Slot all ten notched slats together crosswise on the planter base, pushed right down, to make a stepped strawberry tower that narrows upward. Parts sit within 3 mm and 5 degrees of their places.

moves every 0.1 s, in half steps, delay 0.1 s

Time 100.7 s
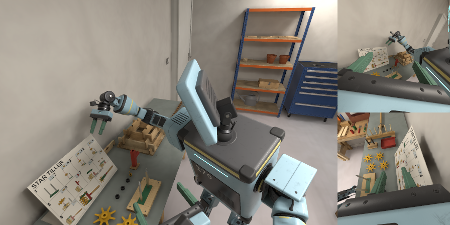C529 R397645454483565426403500523042e464656516 L491601327449507586586503551110e568657283

Re508482511
Re508480511
R500500497e507482510
Re507480510
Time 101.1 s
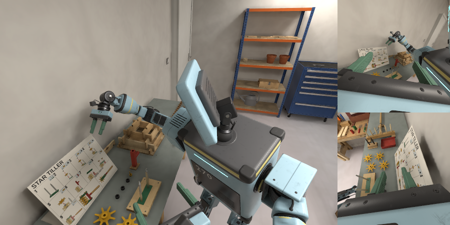C529 R397645454482565426403500523042e466652518 L491601327449507586586503551110e568657283

hold
Re509486509
Re510482510
hold
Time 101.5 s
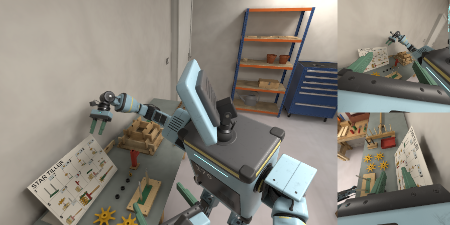C529 R397645454482565426403500523042e468648520 L491601327449507586586503551110e568657283

Re505484506
R499500498
Re506482508
hold
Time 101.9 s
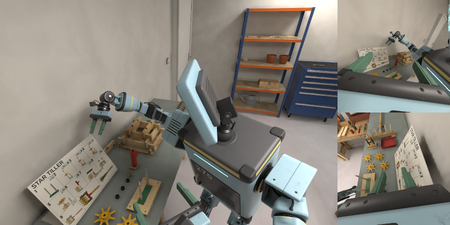C529 R397645454482565426403500523042e469645521 L491601327449507586586503551110e568657283

Re505488506
hold
R500500500500498500500
hold
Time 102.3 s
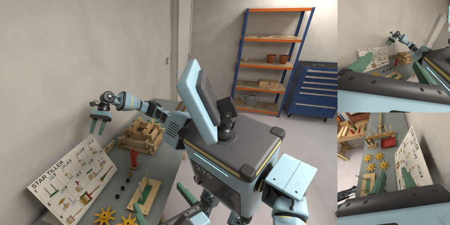C529 R397645454482565426403500523042e469643522 L491601327449507586586503551110e568657283

hold
hold
R498504518
R496510540504502502500
R492516567508502504500
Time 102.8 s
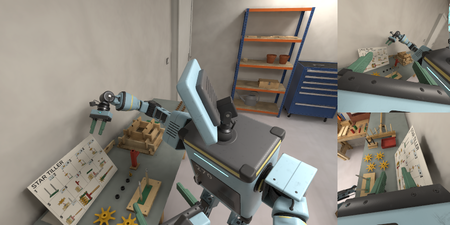C529 R396646457482565426403499523042e470644522 L491601327449507586586503551110e568657283

R487518588511502505500
R485520599511502505500
R486522601511502505500e513500508 Le499500498
R486528601512502503500e513498508
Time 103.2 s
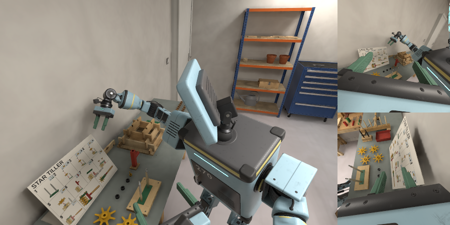C529 R394650476479570432403494524042e474646524 L491601327449507586586503551110e568657283

R485532599514502502500e506498505
R484536598515504504500
R483548593517504503500
R484560588520504503500
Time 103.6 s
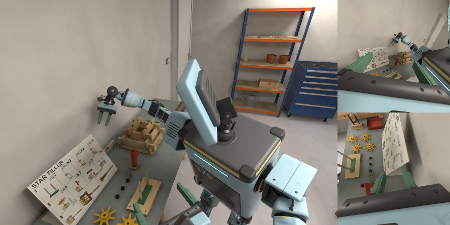C529 R391658498476576439404489525042e475645525 L491601327449507586586503551110e568657283

R483568579521506502500
R483578569524506500500
R484588556526506498500
R485596541526508498500
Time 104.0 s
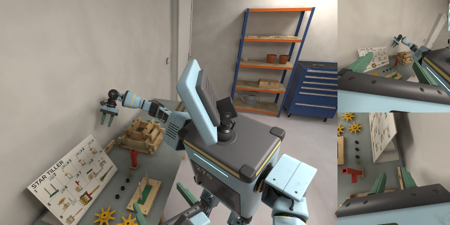C529 R387674514473584453405485526042e475646525 L491601327449507586586503551110e568657283

R485600528525508497500
R486602518525508497500
R487602512525508497500
R487600509525508497500
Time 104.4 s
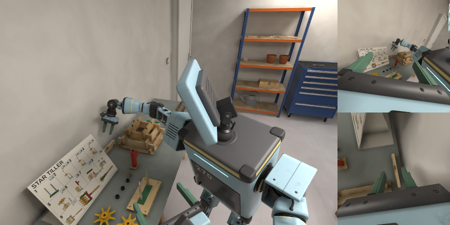C529 R384699520474593474406482529042e474647524 L491601327449507586586503551110e568657283

R488594511524506495500e482510486
R491574509518506497500e486514488
R494548505512504499500e487504492
R497522502507502500500e489500495
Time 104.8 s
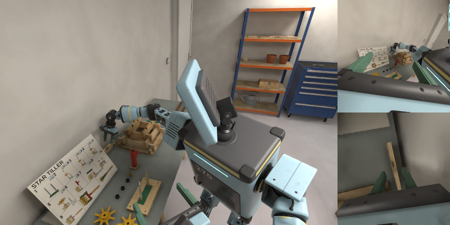C529 R382716522475596488407480530042e471648522 L491601327449507586586503551110e568657283

hold
R500498500
hold
hold
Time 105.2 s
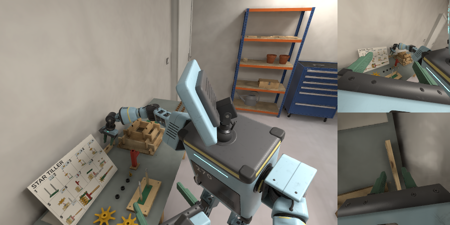C529 R382717522475596489407480530042e470649522 L491601327449507586586503551110e568657283

hold
R495510496
R493520493500498500500
R490528493
R491532494
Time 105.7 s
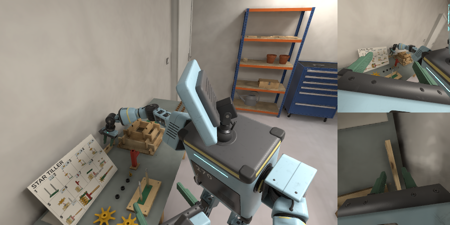C529 R381720521476596489407480529042e468648520 L491601327449507586586503551110e568657283

R496534498
R499534498
R500530500
R500522500
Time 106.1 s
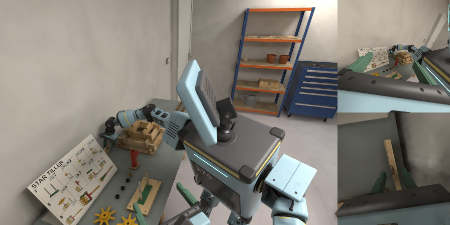C529 R380727520476596489407480529042e465648518 L491601327449507586586503551110e568657283

R498512501
R500504500
hold
R501500502500500500460
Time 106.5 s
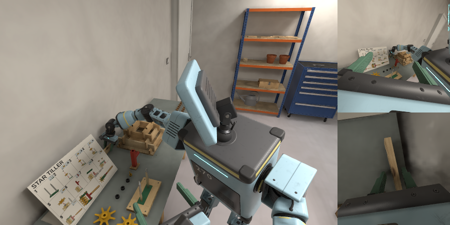C529 R380729520475596489407480529042e464648517 L491601327449507586586503551110e568657283

R500500500500500500460
R500500500500500500460
R500500500500500500473
hold
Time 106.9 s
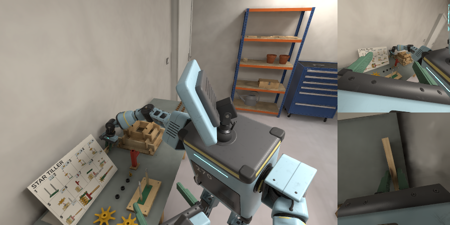C529 R380729521475596489407479529013e464648517 L491601327449507586586503551110e568657283

hold
R500498500
R500480500
R500456497
R502426499
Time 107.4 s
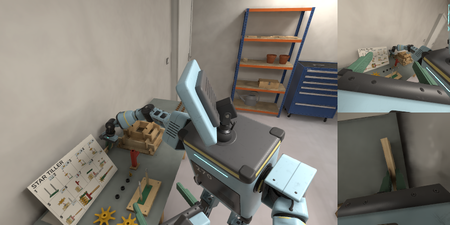C529 R380726520475596489407479529012e466648519 L491601327449507586586503551110e568657283

R500402500
R500392500
R503392500500502497500
R514400505500510497500
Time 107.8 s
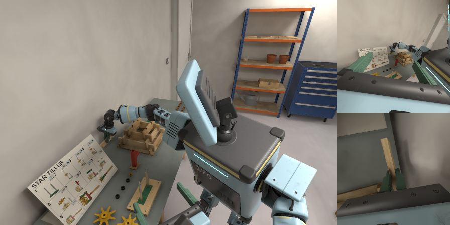C529 R380705521475596489407479529012e470648522 L491601327449507586586503551110e568657283

R527414510498522497500
R539440516498530497500e526500518
R544464520498536494500
R547480521498538494500
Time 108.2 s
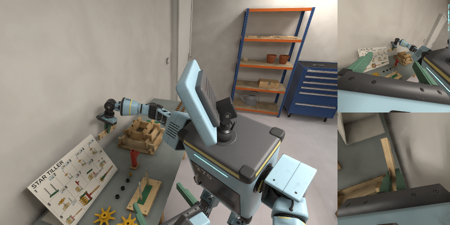C529 R387689524476597493413482546012e476648525 L491601327449507586586503551110e568657283

R546486519496538495500
R547490521496538495500
R547490521496538495500
R547490521496538498500
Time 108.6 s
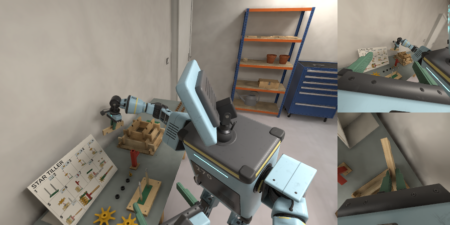C529 R397685528478598498430486570012e484651529 L491601327449507586586503551110e568657283

R547492521496536498500
R547490521495536496500
R546490519495538496500
R546490519496538498500
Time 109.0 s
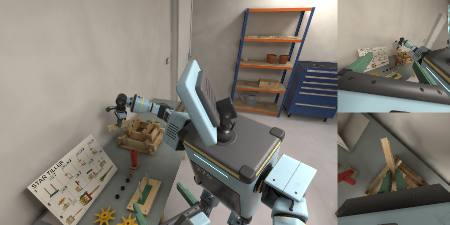C529 R407683533480598501452490587012e492654531 L491601327449507586586503551110e568657283

R547490521496538498500
R548490519495538496500
R546490519494536499500
R546490519494536499500
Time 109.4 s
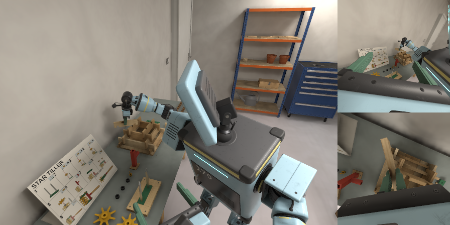C529 R418681537482598503480493598012e499657532 L491601327449507586586503551110e568657283

R547490521496538498500
R547492521496538498500e537502508
R546494519494536499500e546486509
R546502519493536500500e546494506
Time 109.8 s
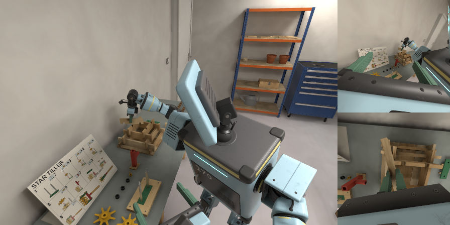C529 R429679542484599505512497599012e507657534 L491601327449507586586503551110e568657283

R544512517496536501500e543508501
R532522514497526500500
R519530509497516500500
R508522504
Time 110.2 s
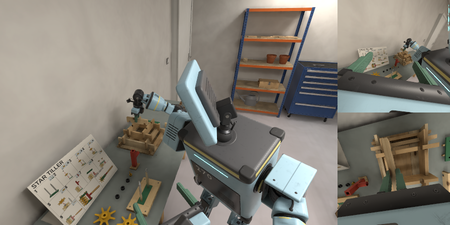C529 R436682544485599505531500595012e515659534 L491601327449507586586503551110e568657283

hold
hold
R498512501501500502500
R498524501
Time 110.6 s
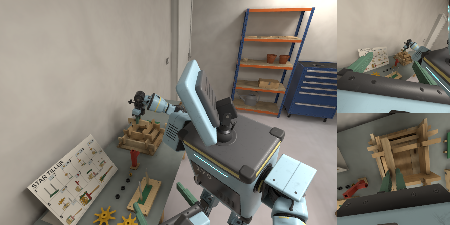C529 R437685545485599505532500595012e516660533 L491601327449507586586503551110e568657283

R500528500
R500526500
R500526500
R501526502
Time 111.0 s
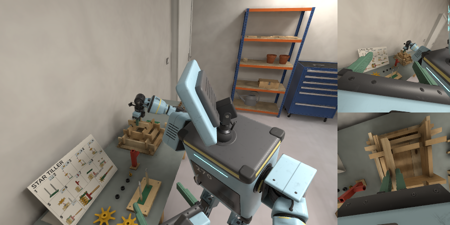C529 R437691545484599505532500595012e517662533 L491601327449507586586503551110e568657283

R500526500
R500524500
R500520500
R500512500
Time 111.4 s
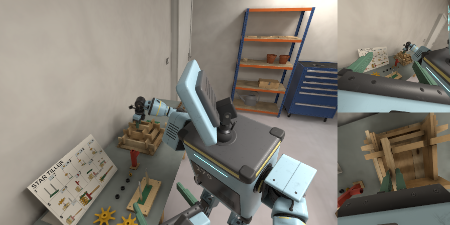C529 R437696545484599505532500595012e518664532 L491601327449507586586503551110e568657283

R500506500
hold
hold
R501506502500500500528
hold
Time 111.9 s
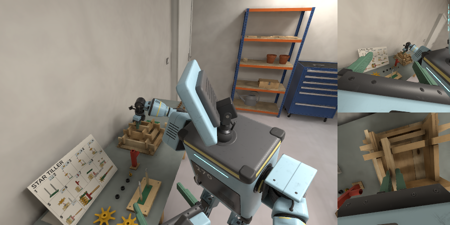C529 R437697545484599505532500595012e518664532 L491601327449507586586503551110e568657283

hold
hold
hold
hold
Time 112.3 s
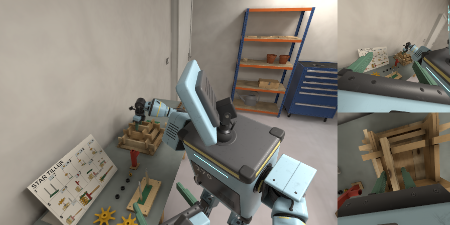C529 R437698545484599505532500595040e518664532 L491601327449507586586503551110e568657283

R499490498
R499470498
R503442500
R506416505501500502500
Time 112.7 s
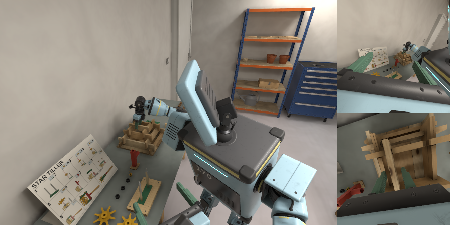C529 R437691545484599505532500595040e517662533 L491601327449507586586503551110e568657283

R524422520503498508500
R554458545503496515500e551508495
R576494564507496520500e582534483
R579516569508496521500
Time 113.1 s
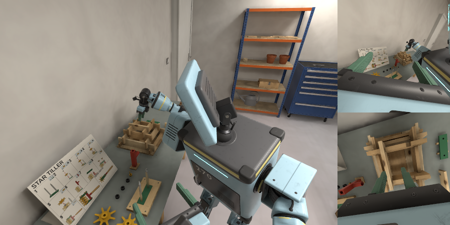C529 R447680554474596508530500595040e527662532 L491601327449507586586503551110e568657283

R578528567505496521500
R577534563505496521500
R577536563508498521500
R578534564507498520500e556544457
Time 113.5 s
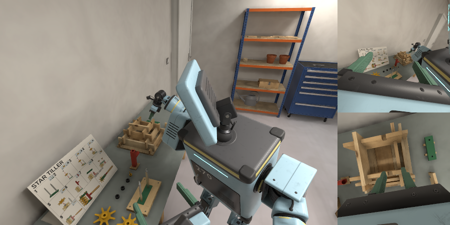C529 R464687568458590511528500596040e545671524 L491601327449507586586503551110e568657283

R578534564505496521500
R576536564505496521500
R578536564505496521500
R577534563505496521500e520522473
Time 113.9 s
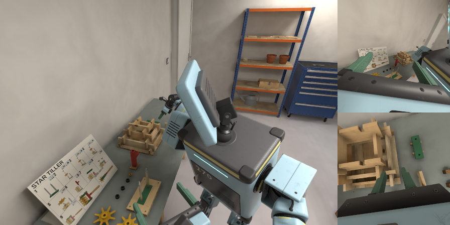C529 R484696583442581513524501597040e553678516 L491601327449507586586503551110e568657283

R576536561507498520500e508518484
R573544561507498520500e503512490
R568554557506496518500e491508501
R561566550504496516500e480508507
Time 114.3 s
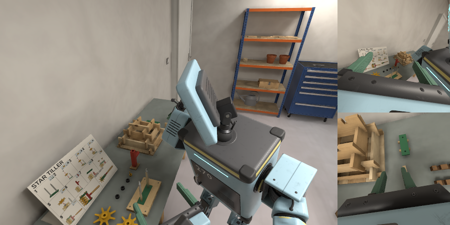C529 R498705595432572514522501598040e553681514 L491601327449507586586503551110e568657283

R543566536504498512500
R523556518502500506500
R507536507
R501516502
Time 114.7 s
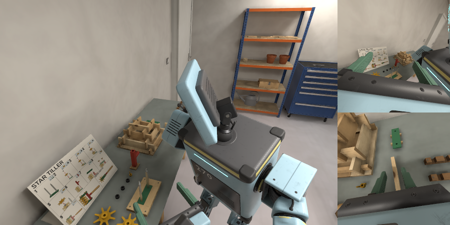C529 R504717600427567515521501598040e550682515 L491601327449507586586503551110e568657283

R500504500
hold
hold
R502512499
R502524499
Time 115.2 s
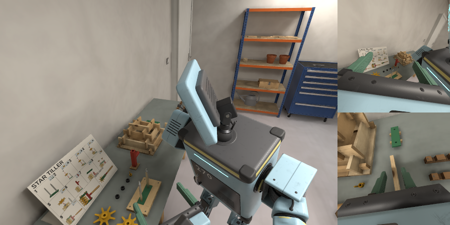C529 R504718600427567515521501598040e550682515 L491601327449507586586503551110e568657283

R502536499
R502542499
R500538500
R500528500
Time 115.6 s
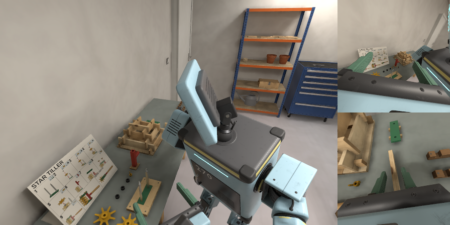C529 R504727600427567515521501598040e548684515 L491601327449507586586503551110e568657283

R500516500
hold
hold
R500500500499500498460
